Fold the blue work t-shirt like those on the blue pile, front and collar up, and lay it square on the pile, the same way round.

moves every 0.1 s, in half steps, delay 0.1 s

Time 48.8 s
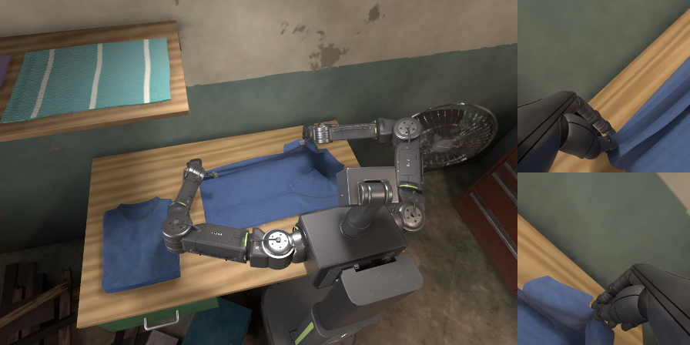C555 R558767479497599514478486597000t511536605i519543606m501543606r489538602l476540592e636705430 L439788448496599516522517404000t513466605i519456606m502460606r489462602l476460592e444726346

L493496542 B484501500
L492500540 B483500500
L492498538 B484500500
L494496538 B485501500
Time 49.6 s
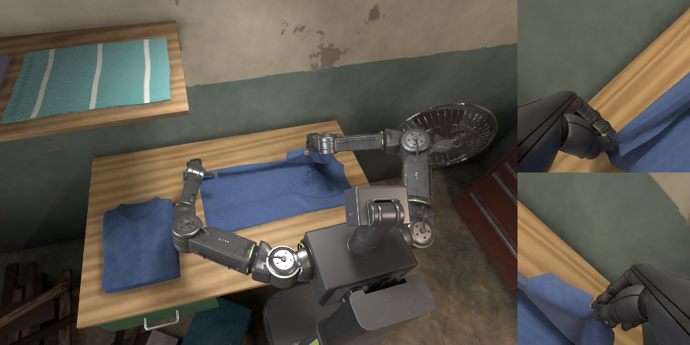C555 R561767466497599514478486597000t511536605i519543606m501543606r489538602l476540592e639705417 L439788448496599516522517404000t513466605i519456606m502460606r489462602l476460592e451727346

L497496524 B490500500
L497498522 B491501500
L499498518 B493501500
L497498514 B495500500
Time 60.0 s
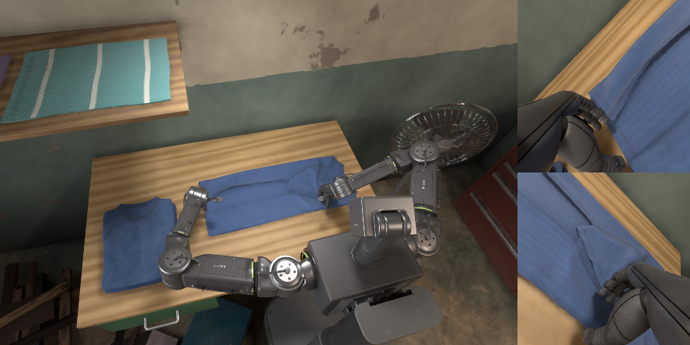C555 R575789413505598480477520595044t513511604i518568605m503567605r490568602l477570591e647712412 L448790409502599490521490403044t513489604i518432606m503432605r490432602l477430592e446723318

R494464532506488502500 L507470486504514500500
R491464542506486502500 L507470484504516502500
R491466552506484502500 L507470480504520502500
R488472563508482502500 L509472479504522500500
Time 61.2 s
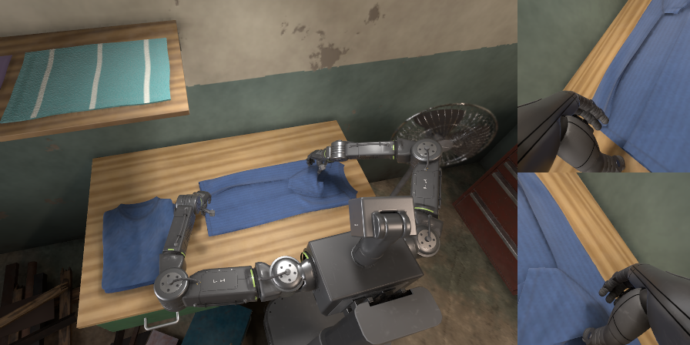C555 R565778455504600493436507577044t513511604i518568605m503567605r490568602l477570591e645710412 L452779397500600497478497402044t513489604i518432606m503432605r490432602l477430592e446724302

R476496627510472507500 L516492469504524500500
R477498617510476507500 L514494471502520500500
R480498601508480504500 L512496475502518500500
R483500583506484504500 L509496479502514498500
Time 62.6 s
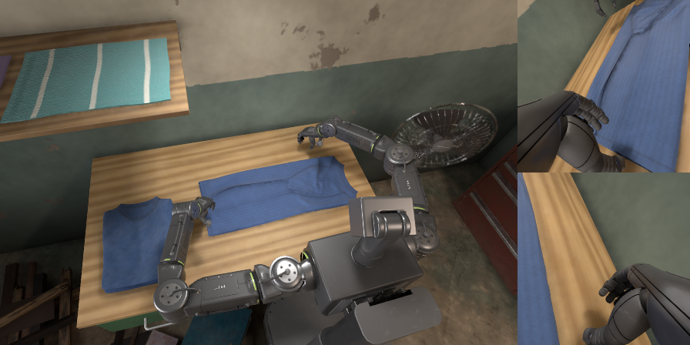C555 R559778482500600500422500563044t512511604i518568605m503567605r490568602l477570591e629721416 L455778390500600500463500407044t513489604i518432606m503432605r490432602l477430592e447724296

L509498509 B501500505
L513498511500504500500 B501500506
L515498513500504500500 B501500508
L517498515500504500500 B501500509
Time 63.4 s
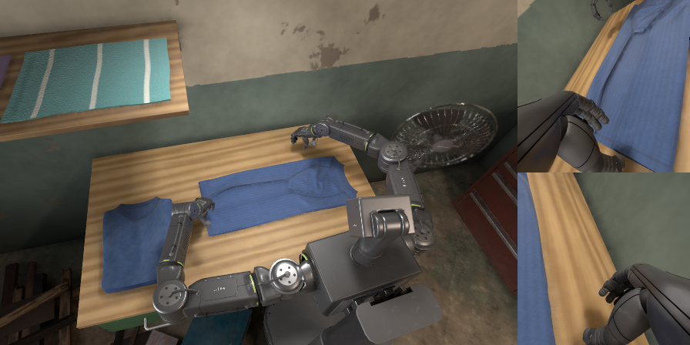C555 R550778482500600500419500559044t512511604i518568605m503567605r490568602l477570591e623721420 L454778390500600500463500407044t513489604i518432606m503432605r490432602l477430592e447723296

L526498528500508500500 B502501515
L526498528500508500500 B502500516
L528498530500510500500 B502500517
L532498532500510500500 B502500518
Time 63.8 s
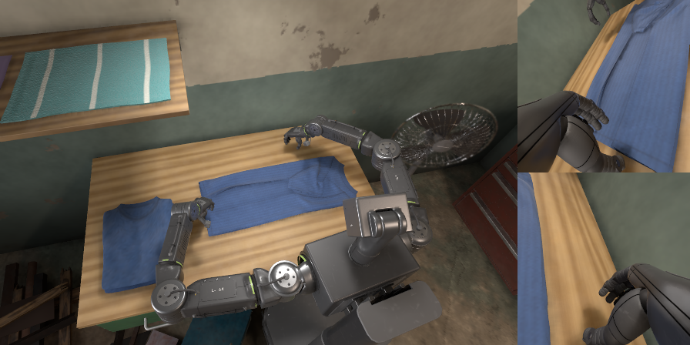C555 R542778481500600500416500555044t512511604i518568605m503567605r490568602l477570591e618721423 L454778390500600499463500407044t513489604i518432606m503432605r490432602l477430592e446723296

R504498498 L534498534500510500500 B502500519
L534498536502510500500e493494544 B502500520
Re496500498 L536498538502510502500e495490548 B502501520
L536498540502510502500 B502501521
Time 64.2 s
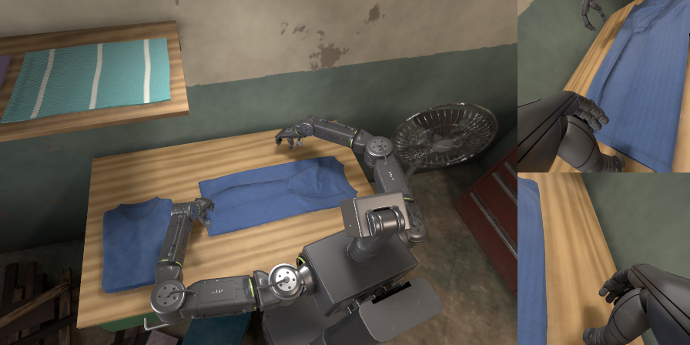C555 R532778480500600500413500550044t512511604i518568605m503567605r490568602l477570591e610721426 L454778389500600499463500407044t513489604i518432606m503432605r490432602l477430592e445722295

L538498542500512500500 B503500522
L540498542500512500500 B503500523
L541498545500512500500 B503500523
L541498545500512500500 B503500523
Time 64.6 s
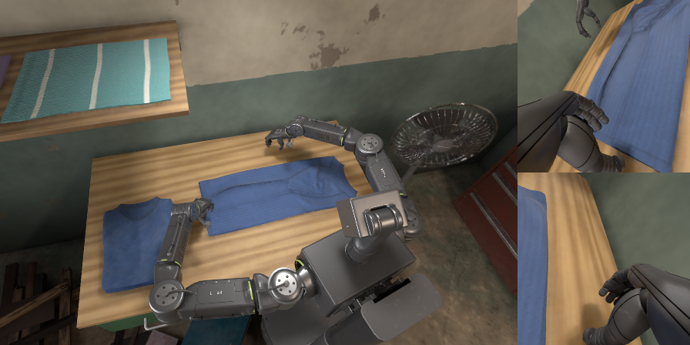C555 R520778477500600500410500544044t512511604i518568605m503567605r490568602l477570591e602721429 L454778389500600499464499407044t513489604i518432606m503432605r490432602l477430592e445722295

L541498545502512500500 B503500524
L541498545502512500500 B502501524
L541498547500512500500 B502501524
L543498547500514500500 B503500525
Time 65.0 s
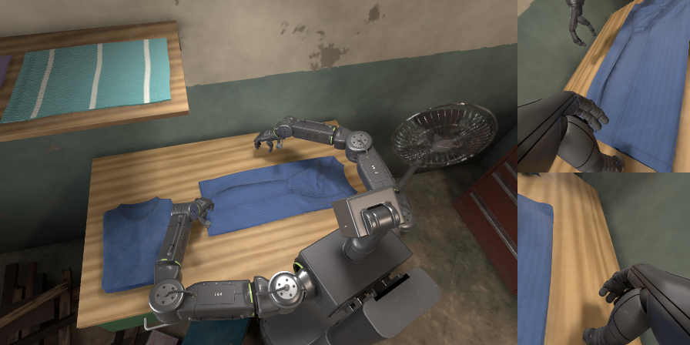C555 R508778474500600500407500537044t512511604i518568605m503567605r490568602l477570591e593721431 L454778389500600500464500407044t513489604i518432606m503432605r490432602l477430592e445722295

L543498547500514500500 B503500525
L543498549502514500500 B503500525
L543498547502512500500 B503501525
L543498547502512500500 B503501525
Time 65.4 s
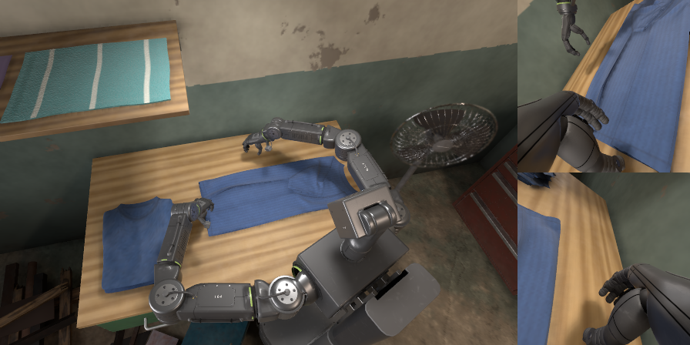C555 R495778469500600500405500530044t512511604i518568605m503567605r490568602l477570591e583721433 L454778389500600500464500407044t513489604i518432606m503432605r490432602l477430592e445722295

L541498547500512500500 B503500524
L541498547500514500500 B503500524
L543498547500514500500 B503500524
L541498547500512500500 B503500524
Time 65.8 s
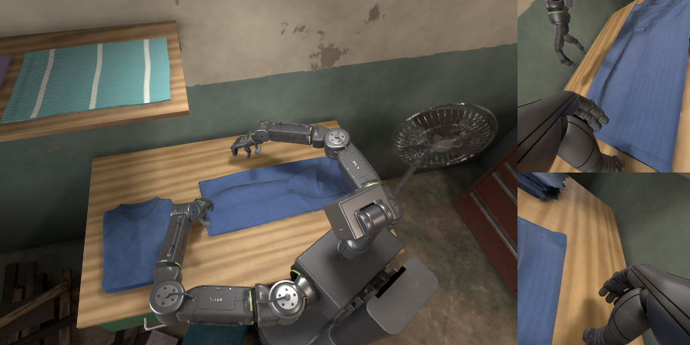C555 R484778464500600500403500524044t512511604i518568605m503567605r490568602l477570591e576721434 L454778389500600500464500407044t513489604i518432606m503432605r490432602l477430592e446723295

L541498545500512500500 B502501524
L540498542502512502500 B502501523
L540498540502512502500 B503500522
L538498540502512500500 B503500521
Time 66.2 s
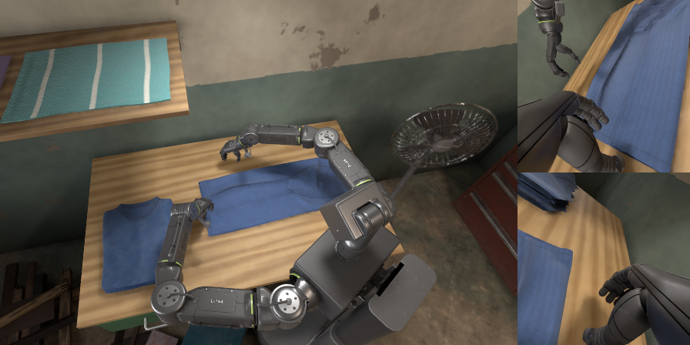C555 R471778457500600500401500516044t512511604i518568605m503567605r490568602l477570591e564721435 L454778389500600500464500407044t513489604i518432606m503432605r490432602l477430592e447723295

L538500542500512500500e503490552 B502500521
Re496506496 L536500540500510500500e505478550 B502500520
L534498536500510500500e505480550 B502500519
L532498534500510500500 B502501518
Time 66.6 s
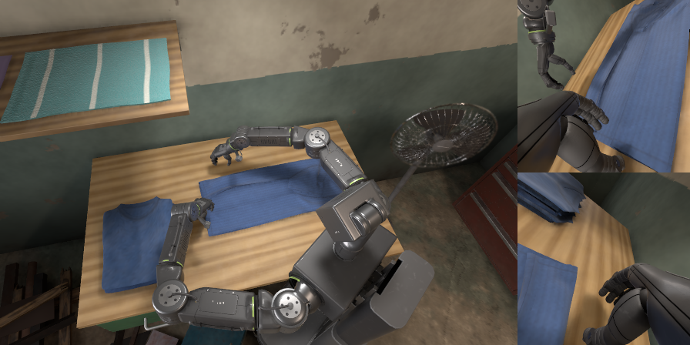C555 R462778452500600500401500510044t512511604i518568605m503567605r490568602l477570591e556721435 L454778389500600500463500407044t513489604i518432606m503432605r490432602l477430592e448721296

L530498532500510500500 B502501518
L530498532500508500500 B502500517
L528498530502508500500 B502500515
L526498530502508500500 B502500514
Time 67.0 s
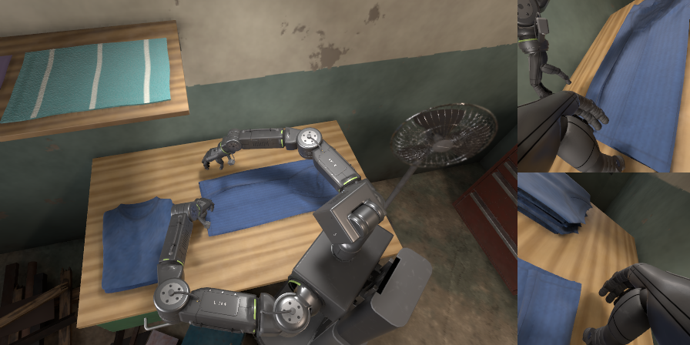C555 R454778446500600500400500505044t512511604i518568605m503567605r490568602l477570591e550721434 L454778389500600499463500407044t513489604i518432606m503432605r490432602l477430592e449721296

L525498526 B502500513
L523500523500506500500 B501500512
L521498521500506502500 B501500511
L519498517 B501500510
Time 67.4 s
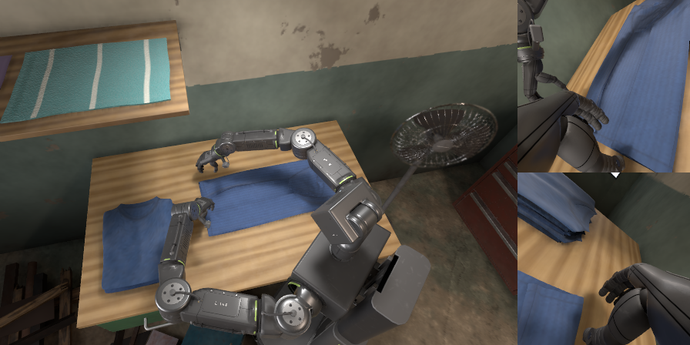C555 R449778442500600500400500501044t512511604i518568605m503567605r490568602l477570591e545721434 L454778390500600500463500407044t513489604i518432606m503432605r490432602l477430592e449722296

L517498515500504500500 B501500508
L513498513500504500500 B501500507
L511498511 B501500506
L509498509 B501500504
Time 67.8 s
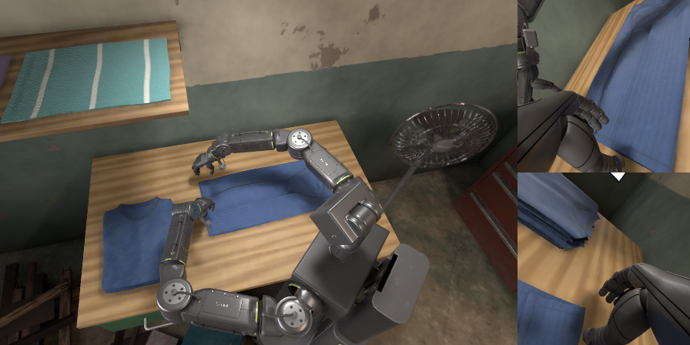C555 R446778440500600500400500499044t512511604i518568605m503567605r490568602l477570591e542721433 L455778390500600500463500407044t513489604i518432606m503432605r490432602l477430592e450722296

L508498506500502500500 B500500503
hold
hold
hold
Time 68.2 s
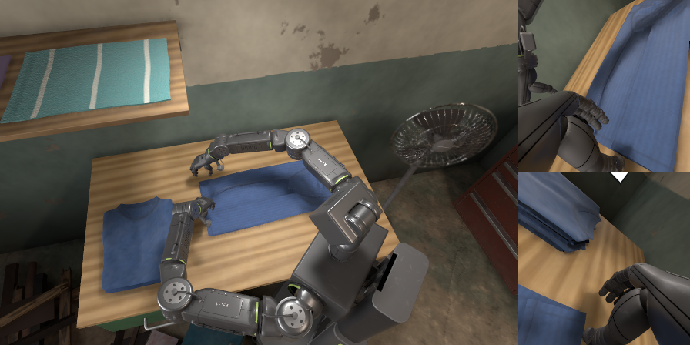C555 R445778438500600500400500498044t512511604i518568605m503567605r490568602l477570591e541721433 L455778390500600499463500407044t513489604i518432606m503432605r490432602l477430592e450722296

hold
R502502498 L502502498500506500500
R502506496 L504506496500512500500
R500510496 L504512494500518500500
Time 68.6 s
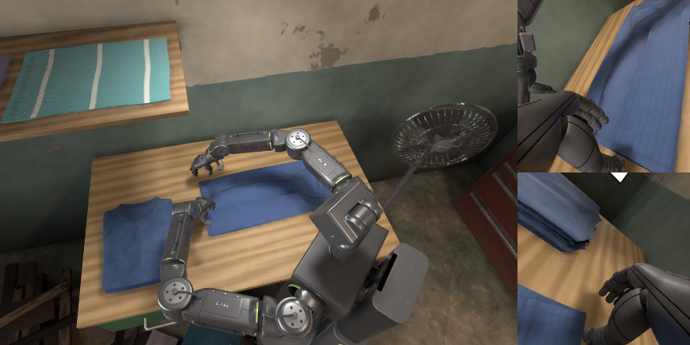C555 R445778438500600500400500498044t512511604i518568605m503567605r490568602l477570591e541721433 L455778390500600499460500408044t513489604i518432606m503432605r490432602l477430592e450723297

R500516496 L506516494500524500500
R498520496 L506522494500530500500
R498524496 L506524494502534500500
R498526496 L506530492502538500500
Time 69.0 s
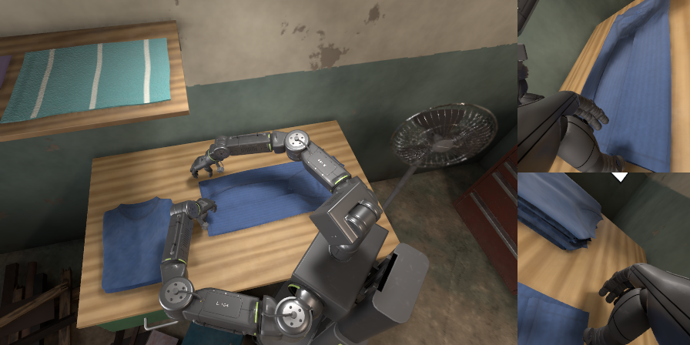C555 R444782438500600500400500498044t512511604i518568605m503567605r490568602l477570591e540723432 L456781389500600500447500416044t513489604i518432606m503432605r490432602l477430592e451727298

R498528496 L506530492502540500500
R498532496 L506534492500542500500
R500534496 L506536492500544500500
R500534496 L504536494500542500500
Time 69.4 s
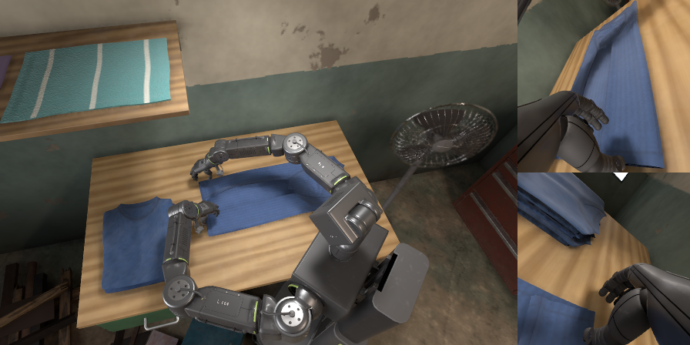C555 R443787438500600500400500498044t512511604i518568605m503567605r490568602l477570591e539726431 L456787388500600500428500430044t513489604i518432606m503432605r490432602l477430592e452732302

R500536496 L506536494500538500500e514524535
R500536496 L504536494500532500500e512516535
R500534496 L504534494500524500500e510516531
R500532494 L504532496500518502500
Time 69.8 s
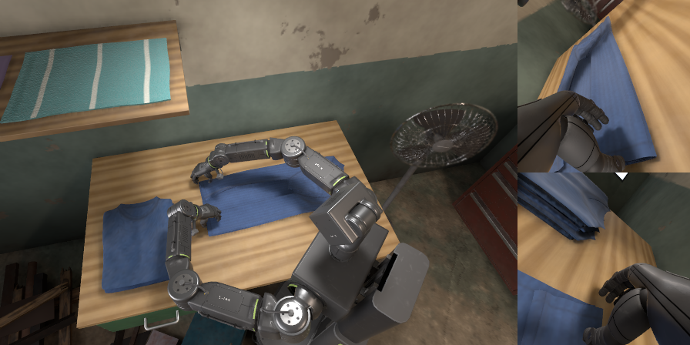C555 R443793437500600500400500498044t512511604i518568605m503567605r490568602l477570591e538730430 L457793388501600500416501446044t513489604i518432606m503432605r490432602l477430592e454736307

R500526496 L504528496500514502500
R502522496 L502524498500512502500
R502518496 L502518498500510500500
R502512498 L502510498
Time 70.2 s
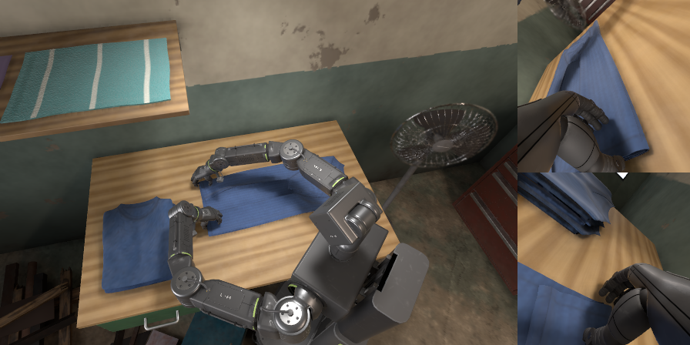C555 R443798437500600500400500498044t512511604i518568605m503567605r490568602l477570591e537733429 L457798388500600500412500452044t513489604i518432606m503432605r490432602l477430592e455738309

hold
hold
L502500498
R502498496500502500500
hold
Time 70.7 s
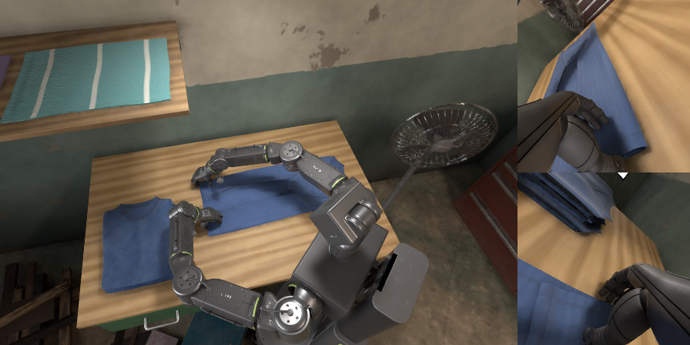C555 R443798437500600500400500498044t512511604i518568605m503567605r490568602l477570591e537733429 L457798388500600500412500453044t513489604i518432606m503432605r490432602l477430592e455739310

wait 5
R502496496
hold
L502498496
hold
